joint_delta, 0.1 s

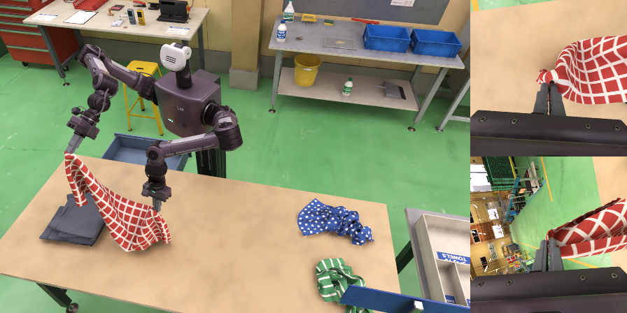R joints 143 30 -109 101 -66 -11 69, 621 -95 1378, 87 3 -49, -49 -2 -87, 2. L joints 125 37 -122 110 -68 6 -12, 517 172 1079, 28 4 -96, 14 -99 0, 3. Torso joints 795. Base. Camera 1018 860 2217, -60 -36 -72, -53 85 1

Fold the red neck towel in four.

R512526487531497500509498 L529529494523505497408497 B500500500
